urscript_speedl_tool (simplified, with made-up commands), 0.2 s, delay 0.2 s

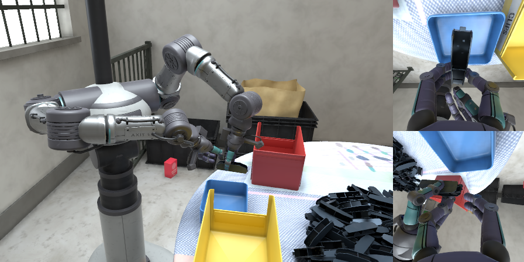R 55 373 687, 57 69 44, -79 33 51, 15, tips 0 -13 96, 8 13 97, -8 13 97. L 85 390 678, -20 98 5, -28 0 -96, 12, tips 0 12 95, 8 -11 96, -8 -11 96. Camera 527, 0 40 92, 100 -1 0

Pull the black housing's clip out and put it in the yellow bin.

right: speedl(in_tool([0.007, 0.004, 0.009, 0.00, 0.00, 0.00]), a=5)
right: rq_move(209)
right: set_thumb([0.000, 0.000, 0.000])
right: set_index([0.000, 0.000, 0.000])
right: set_middle([0.000, 0.000, 0.000])
left: speedl(in_tool([0.000, 0.000, 0.000, 0.00, 0.00, 0.00]), a=5)
left: rq_move(255)
left: set_thumb([0.000, 0.000, 0.000])
left: set_index([0.000, 0.000, 0.000])
left: set_middle([0.000, 0.000, 0.000])
